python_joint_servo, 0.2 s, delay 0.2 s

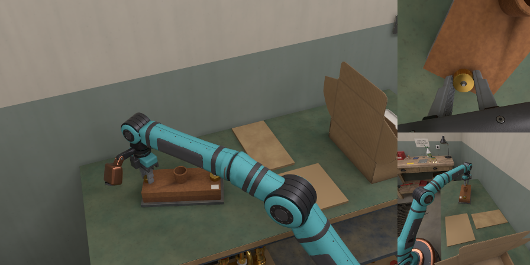R joints -23 34 54 0 92 -75, 904 365 83, -1 0 -100, -99 -15 1, 29. Base. Camera -183 754 1138, 69 -39 -61, -55 -83 -8
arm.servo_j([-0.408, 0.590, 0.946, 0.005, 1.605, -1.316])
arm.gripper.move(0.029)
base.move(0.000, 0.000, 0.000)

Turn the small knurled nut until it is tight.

arm.servo_j([-0.409, 0.590, 0.946, 0.002, 1.606, -0.257])
arm.gripper.move(0.019)
